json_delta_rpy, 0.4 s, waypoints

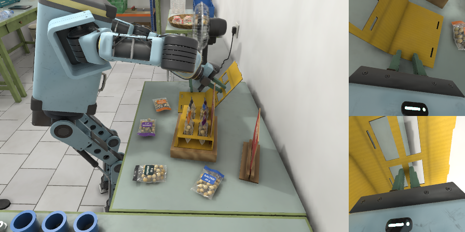R 557 -323 98, 75 -34 -56, 51 -23 83, 15. L 513 -169 18, -22 -68 -70, -95 31 0, 30. Base. Camera 28 -1054 605, 31 74 -60, 92 -39 -1

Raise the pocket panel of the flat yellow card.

{"right": {"position": {"x": 16.1, "y": -7.5, "z": -13.5}, "rotation": {"roll": 4.7, "pitch": 10.4, "yaw": 0.5}, "grip": 0.06}, "left": {"position": {"x": 0.5, "y": 1.2, "z": -10.5}, "rotation": {"roll": 0.9, "pitch": -0.1, "yaw": 0.4}}, "base": {"forward": 0.1, "left": -0.1, "turn_left": 0.0}}
